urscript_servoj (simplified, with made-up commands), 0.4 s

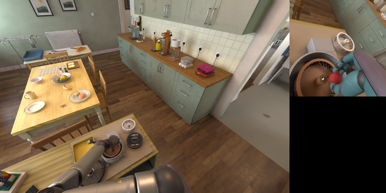R joints -70 83 -53 105 -110 -17 -150, 503 113 908, 0 0 -100, 73 -69 0, 21, tips 14 28 124, 24 64 125, 5 64 125, -10 42 56, -22 42 51. Torso joints 870. Base. Camera 16 115 1764, 66 -38 -65, -49 -87 0
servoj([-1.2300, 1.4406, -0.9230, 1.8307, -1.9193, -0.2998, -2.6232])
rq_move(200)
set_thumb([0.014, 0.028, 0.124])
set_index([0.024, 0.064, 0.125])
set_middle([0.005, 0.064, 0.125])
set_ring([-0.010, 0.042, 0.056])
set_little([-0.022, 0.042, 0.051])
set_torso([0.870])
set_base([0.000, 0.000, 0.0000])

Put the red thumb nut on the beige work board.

servoj([-1.1884, 1.5324, -1.0043, 1.9498, -1.9142, -0.4915, -2.3262])
rq_move(240)
set_thumb([0.016, 0.052, 0.116])
set_index([0.022, 0.051, 0.121])
set_middle([0.005, 0.053, 0.120])
set_ring([-0.011, 0.043, 0.056])
set_little([-0.021, 0.041, 0.052])
set_base([0.000, 0.000, -0.0001])
